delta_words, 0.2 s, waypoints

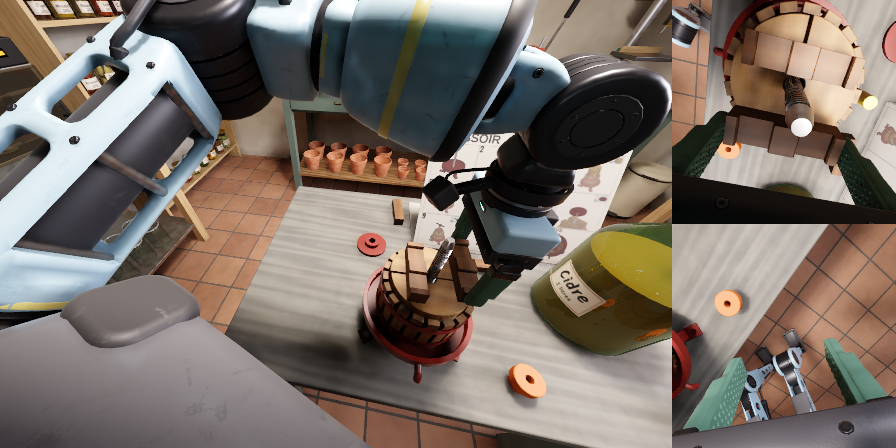R 358 257 -17, 0 100 0, 64 0 -77, 71. L 189 271 188, 0 100 0, 17 0 99, 95. Base. Head 30 45. Camera 483, 0 71 71, 100 0 0

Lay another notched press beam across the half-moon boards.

R right 0 tipaway 0 L left 10 down 4 away 2 close 10 B500500500
